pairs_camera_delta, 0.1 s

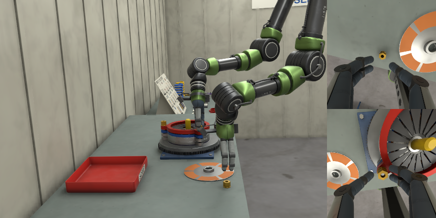R 147 68 1555, 7 96 27, 13 -28 95, 33, tips 0 -26 145, 12 25 147, -12 25 147. L 206 180 1240, 6 99 11, 0 -12 99, 34, tips 0 26 145, 12 -25 146, -12 -25 146. Base. Camera 519, -6 -98 -20

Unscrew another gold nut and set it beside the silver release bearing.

R: position x=+0 y=+1 z=+0 rotation rx=+0.0 ry=+0.0 rz=+0.1 grip=+1 thumb thumb_x=+0 thumb_y=+0 thumb_z=+0 index index_x=+0 index_y=+0 index_z=+0 middle middle_x=+0 middle_y=+0 middle_z=+0 | L: position x=+0 y=+0 z=+0 grip=-1 thumb thumb_x=+0 thumb_y=+0 thumb_z=+0 index index_x=+0 index_y=+0 index_z=+0 middle middle_x=+0 middle_y=+0 middle_z=+0
